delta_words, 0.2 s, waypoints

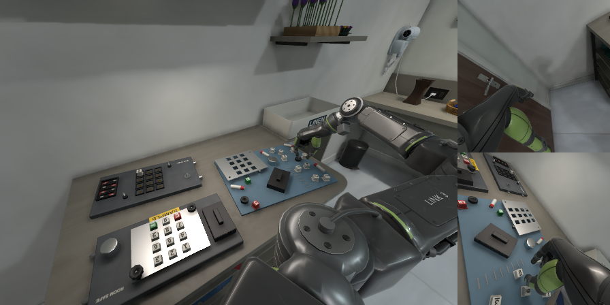R 290 385 532, 0 100 -1, -85 1 52, 13, tips 15 27 124, 15 66 125, 7 43 74, -10 40 66, -21 39 60. L -556 249 -236, 0 100 0, 81 0 -58, 96, tips 15 12 123, 21 -106 124, 4 -106 125, -13 -107 122, -28 -104 102. Base. Head -54 35. Camera 476, 0 58 82, 100 0 0

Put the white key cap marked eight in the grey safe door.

R left 1 down 1 away 1 ccw 25t500500500i500500500m500500500r500500499l500500500 L right 0 tipaway 0 B500500500
